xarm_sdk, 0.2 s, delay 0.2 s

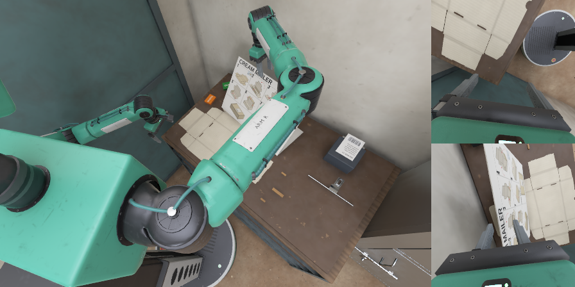R 752 -315 328, -12 -16 -98, -82 57 0, 45. L 471 116 165, 6 -3 -100, -98 19 -6, 110. Base. Camera 65 -370 1004, 40 23 -88, 25 -96 -14
right.set_servo_cartesian([751.9, -315.3, 328.5, 179.7, -11.7, -125.0])
right.set_gripper_position(348)
left.set_servo_cartesian([471.5, 115.8, 164.9, -176.4, -0.8, -101.2])
left.set_gripper_position(850)
base.move(0.0, 0.0, 0.0)

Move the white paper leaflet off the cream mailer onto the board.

right.set_servo_cartesian([747.8, -322.6, 329.1, 179.7, -11.2, -125.0])
left.set_servo_cartesian([468.1, 110.0, 167.1, -176.3, -0.4, -101.3])
base.move(-0.3, -0.1, 0.1)
